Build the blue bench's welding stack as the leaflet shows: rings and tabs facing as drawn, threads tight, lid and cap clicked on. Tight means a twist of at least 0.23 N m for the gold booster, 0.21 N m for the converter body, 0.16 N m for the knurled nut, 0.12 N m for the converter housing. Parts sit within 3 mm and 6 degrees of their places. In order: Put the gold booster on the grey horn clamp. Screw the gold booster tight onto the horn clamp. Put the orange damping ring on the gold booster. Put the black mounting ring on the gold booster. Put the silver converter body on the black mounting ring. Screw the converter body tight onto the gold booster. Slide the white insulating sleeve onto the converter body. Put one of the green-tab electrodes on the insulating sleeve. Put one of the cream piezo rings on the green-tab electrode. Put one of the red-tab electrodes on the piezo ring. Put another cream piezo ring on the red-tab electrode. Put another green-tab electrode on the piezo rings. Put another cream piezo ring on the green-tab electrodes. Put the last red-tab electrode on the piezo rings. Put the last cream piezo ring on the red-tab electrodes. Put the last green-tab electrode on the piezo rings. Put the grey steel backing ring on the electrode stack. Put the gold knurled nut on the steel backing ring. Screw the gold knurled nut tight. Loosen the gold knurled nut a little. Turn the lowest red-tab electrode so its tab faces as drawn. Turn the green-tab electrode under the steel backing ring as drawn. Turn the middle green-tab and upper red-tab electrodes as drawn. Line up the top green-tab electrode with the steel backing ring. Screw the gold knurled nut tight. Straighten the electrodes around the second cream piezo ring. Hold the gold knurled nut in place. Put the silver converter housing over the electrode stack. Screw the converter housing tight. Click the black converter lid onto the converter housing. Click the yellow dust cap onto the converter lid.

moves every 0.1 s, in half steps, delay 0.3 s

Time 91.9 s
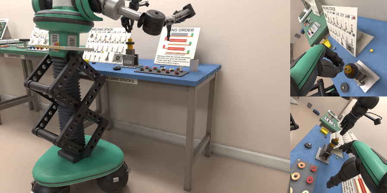C517 R528513626467591526428458555096t515488623i521606624m504606625r487607622l472604602e512496541 L476508669501600500568499427000t515458624i524450625m506450625r490459561l479459555e413451671

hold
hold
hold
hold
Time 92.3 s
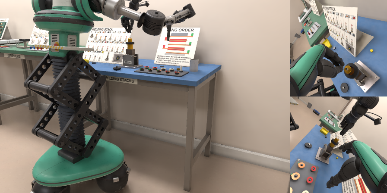C517 R528513626467591526428458555096t515488623i521606624m504606625r487607622l472604602e512496541 L476508669501600500568499427000t515458624i524450625m506450625r490459561l479459555e413451671

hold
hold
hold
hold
